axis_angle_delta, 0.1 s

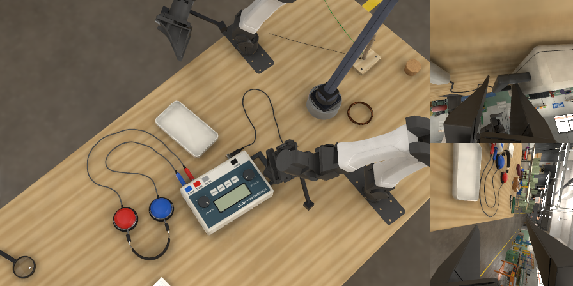R 300 -315 164, 79 51 -34, 18 33 93, 75. L 270 87 33, 17 -69 -70, 96 -5 29, 38. Camera 732 447 1590, -23 -31 -92, -81 59 0

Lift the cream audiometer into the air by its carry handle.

left position: 0.1 -0.4 -1.4; rotation: 0.24 0.96 0.13 0.5
